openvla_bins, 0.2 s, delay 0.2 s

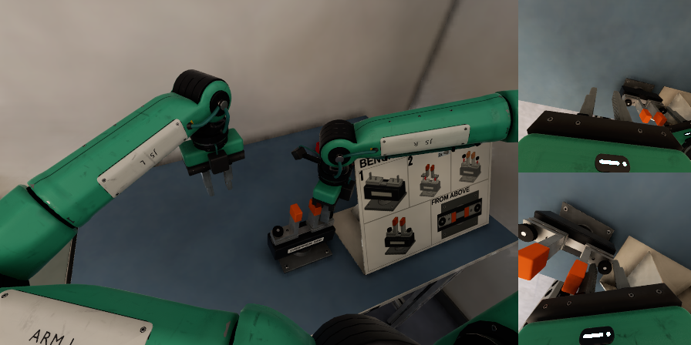R 169 97 651, 8 74 67, 52 -60 60, 30. L -85 30 568, 3 73 68, 90 -31 29, 30. Base. Camera 648, -2 -72 -70

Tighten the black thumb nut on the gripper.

128 129 128 126 70 72 70 128 128 128 128 128 128 70 128 128 128
